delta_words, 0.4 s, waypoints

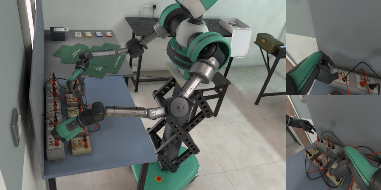R -234 833 1110, 39 76 -51, -80 0 -60, 10, tips 15 29 125, 15 65 126, 6 44 74, -10 40 66, -22 39 59. L -264 815 812, -45 78 43, 68 -1 73, 10, tips 15 -29 124, 15 -65 126, 6 -43 74, -10 -40 66, -22 -39 60. Base. Camera 972, 7 58 81, 99 -12 0

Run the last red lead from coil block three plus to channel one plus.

R right 4 up 53 away 69 tipaway 0 close 1t500499500i500500500m500500500r500500500l501500499 L right 49 up 34 away 4 tipaway 0 open 1t500500500i500500500m500500500r500500500l500500500 B500500500
